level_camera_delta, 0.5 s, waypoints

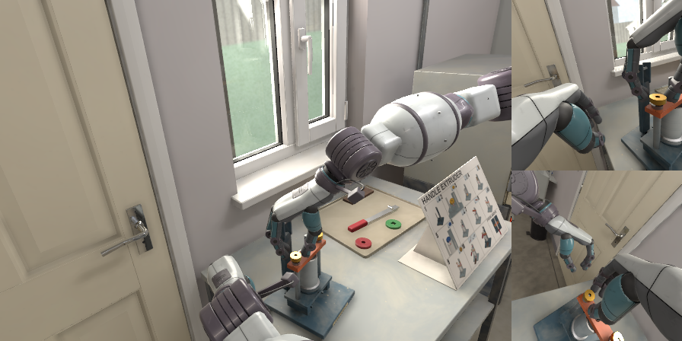R 43 486 609, -3 100 0, -99 -3 16, 24, tips 21 35 154, 34 80 154, 9 80 154. L -79 547 551, 16 88 45, 56 30 -77, 20, tips 22 -38 153, 30 -78 154, 6 -78 155. Base. Camera 663, -4 42 91, 100 9 0

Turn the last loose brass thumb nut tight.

R493501479500500500501t501501499i500500500m500500500 L499501500t500500499i500499500m499500500 B500500500
